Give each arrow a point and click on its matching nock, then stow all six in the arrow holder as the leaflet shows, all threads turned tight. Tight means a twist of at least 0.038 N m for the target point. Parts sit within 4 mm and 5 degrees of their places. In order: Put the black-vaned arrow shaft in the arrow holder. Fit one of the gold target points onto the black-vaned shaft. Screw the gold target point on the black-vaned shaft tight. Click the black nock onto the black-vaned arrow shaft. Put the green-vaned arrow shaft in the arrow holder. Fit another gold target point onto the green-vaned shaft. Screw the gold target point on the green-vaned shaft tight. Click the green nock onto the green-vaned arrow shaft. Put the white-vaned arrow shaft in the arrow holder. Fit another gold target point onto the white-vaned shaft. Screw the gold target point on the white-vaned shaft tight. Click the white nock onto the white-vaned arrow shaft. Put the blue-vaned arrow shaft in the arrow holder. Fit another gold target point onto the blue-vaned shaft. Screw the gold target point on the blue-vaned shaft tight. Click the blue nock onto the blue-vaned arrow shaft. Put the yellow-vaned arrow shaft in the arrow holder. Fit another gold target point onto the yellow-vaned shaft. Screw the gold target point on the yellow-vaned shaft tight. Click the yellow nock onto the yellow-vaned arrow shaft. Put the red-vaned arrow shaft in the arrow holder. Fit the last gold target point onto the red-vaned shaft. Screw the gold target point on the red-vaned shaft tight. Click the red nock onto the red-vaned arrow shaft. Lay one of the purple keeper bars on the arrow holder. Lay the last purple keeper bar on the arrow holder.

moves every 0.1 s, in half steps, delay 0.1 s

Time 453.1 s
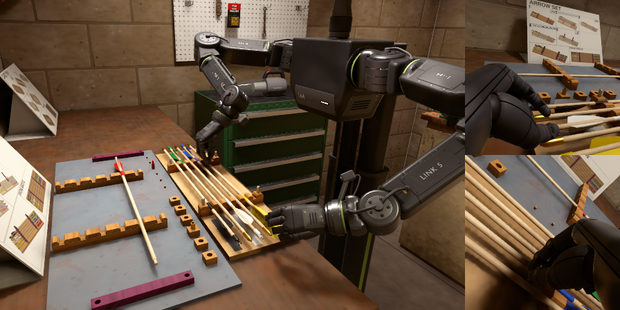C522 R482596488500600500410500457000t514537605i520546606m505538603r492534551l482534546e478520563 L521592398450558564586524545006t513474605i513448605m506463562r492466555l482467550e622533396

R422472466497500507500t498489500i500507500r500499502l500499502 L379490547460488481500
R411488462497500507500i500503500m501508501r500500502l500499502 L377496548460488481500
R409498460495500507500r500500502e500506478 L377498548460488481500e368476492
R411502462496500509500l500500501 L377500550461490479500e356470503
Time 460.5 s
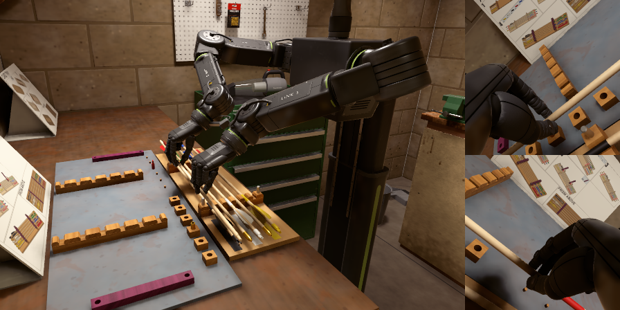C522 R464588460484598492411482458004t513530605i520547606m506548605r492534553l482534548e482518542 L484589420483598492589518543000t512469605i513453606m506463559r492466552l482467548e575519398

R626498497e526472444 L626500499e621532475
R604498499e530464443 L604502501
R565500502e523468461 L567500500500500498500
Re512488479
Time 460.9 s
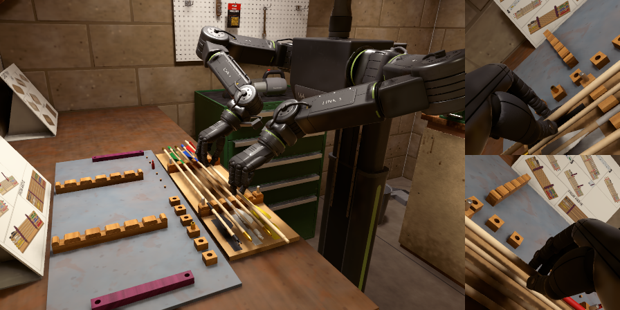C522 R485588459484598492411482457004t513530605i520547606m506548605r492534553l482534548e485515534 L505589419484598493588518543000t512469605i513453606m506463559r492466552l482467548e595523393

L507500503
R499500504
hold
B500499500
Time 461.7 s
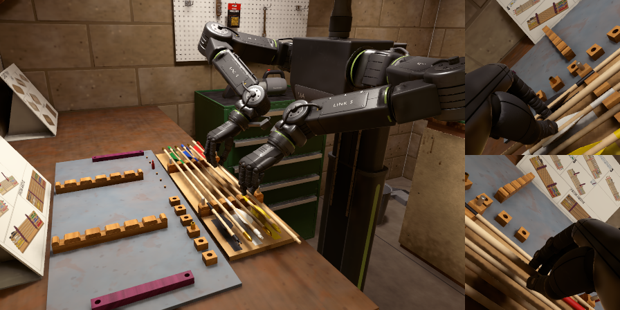C522 R491589460485599493411483457004t513530605i520547606m506548605r492534553l482534548e486513536 L510589420484599493588517543000t512469605i513453606m506463559r492466552l482467548e598524397

B479450500
B479451500
B482458501
B488470501
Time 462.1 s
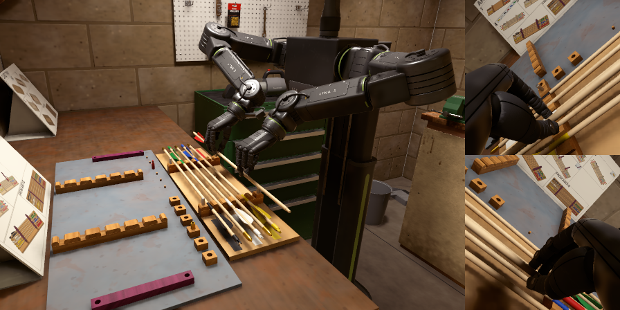C522 R489588486485599492411483457004t513530605i520547606m506548605r492534553l482534548e485513558 L509588446485598492588517543000t513470605i513453606m506463558r492466552l482467548e597524419

B494486500
hold
hold
hold
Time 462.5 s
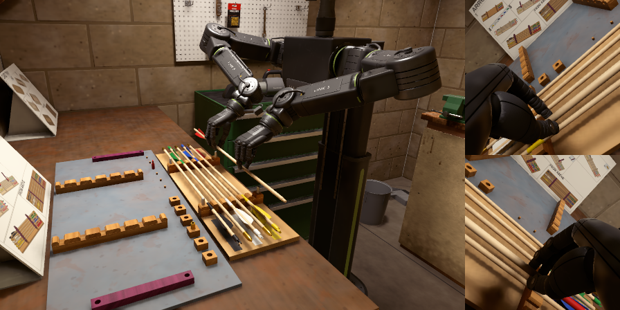C522 R489589494485599492411483457004t513530605i520547606m506548605r492534553l482534548e485513566 L509589454485599492588517543000t513470605i513453606m506463558r492466552l482467548e597524428

hold
hold
hold
Lt500494498i501504498
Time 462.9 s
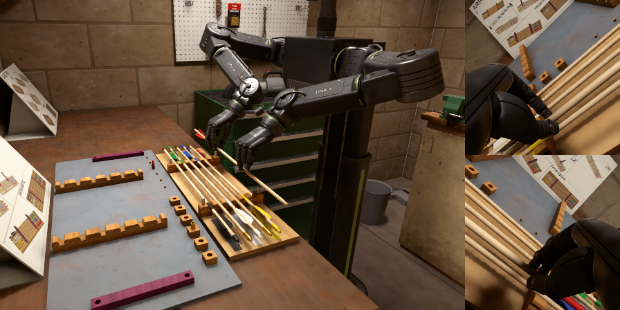C522 R489588493485599492411483457004t513530605i520547606m506548605r492534553l482534548e485513566 L509589453485599493588517544000t513470605i513453606m506463558r492466552l482467548e597524427

hold
hold
hold
hold
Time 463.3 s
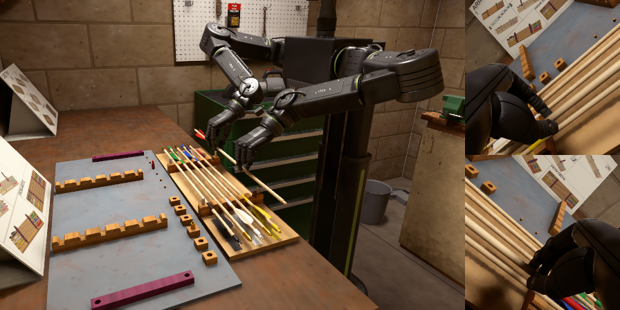C522 R489589493485599492411483457004t513530605i520547606m506548605r492534553l482534548e485513566 L509589453485599493588517544000t513469605i514453606m506463558r492466552l482467548e597524427

R502528502 L500528502
R504554499 L502552498498502500500
R504554497 L502552498
hold
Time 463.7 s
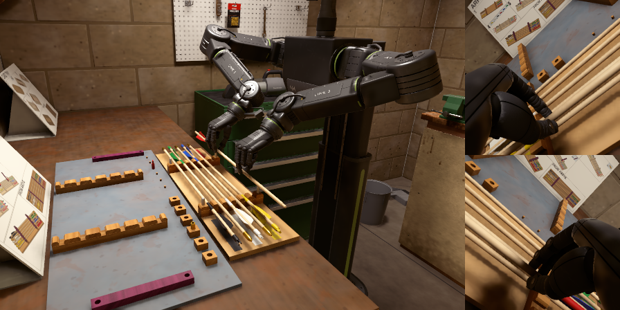C522 R489592493485599492411483457004t513530605i520547606m506548605r492534553l482534548e485516565 L509593453485599492588517543000t513469605i514452606m506463558r492466552l482467548e596526427

hold
L503500504
hold
hold
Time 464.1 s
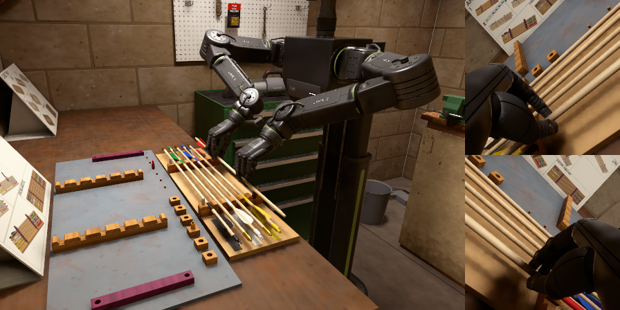C522 R490596493485599492411483457004t513530605i520547606m506548605r492534553l482534548e485519564 L509596452484598492589518543000t513469605i514452606m506463558r492466552l482467548e595527427

R500500502
hold
R498500502 L498498502
hold
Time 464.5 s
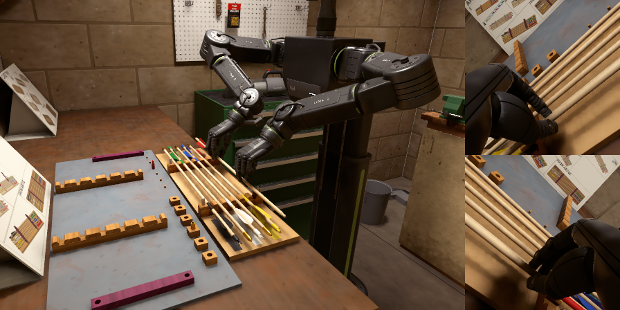C522 R489596493485599492411483457004t513530605i520547606m506548605r492534553l482534548e485519564 L509597452484598492589517543000t513469605i514452606m506463558r492466552l482467548e595527427

R499500504
hold
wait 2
R504510499500500502500 L502512502
R506522499e506514487 L504524501
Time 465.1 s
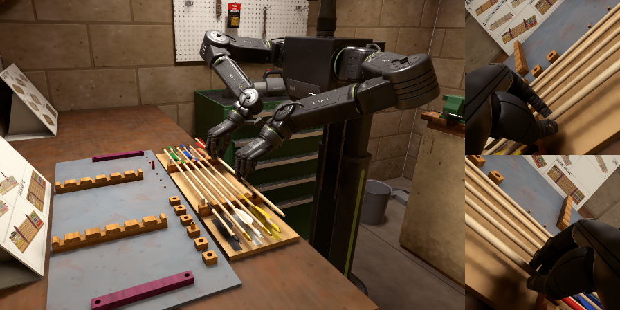C522 R489597493485599492411483457004t513530605i520547606m506548605r492534553l482534548e485519564 L509597452484598492589517543000t513469605i514452606m506463558r492466552l482467548e595527427

R506530499e508518480 L504532501502500500500
R504528499 L502530502
R502518502 L503520504
hold
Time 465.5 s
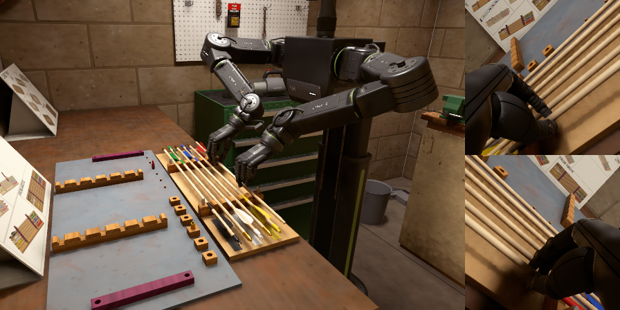C522 R490601492484598492411482457004t513530605i520547606m506548605r492534553l482534548e486521562 L509601452485599493589517543000t512469605i514452606m506463558r492466552l482467548e594529427

L501504504
hold
hold
hold
